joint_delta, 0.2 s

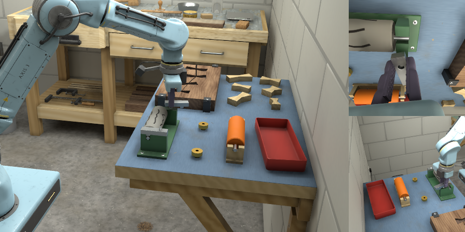R joints -31 29 4 83 -25 81 -3, 511 300 84, -1 0 -100, -25 97 1, 19. Torso joints 370. Camera 683 -867 571, -12 90 -42, 99 15 3

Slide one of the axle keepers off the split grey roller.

R477505463492519501648481
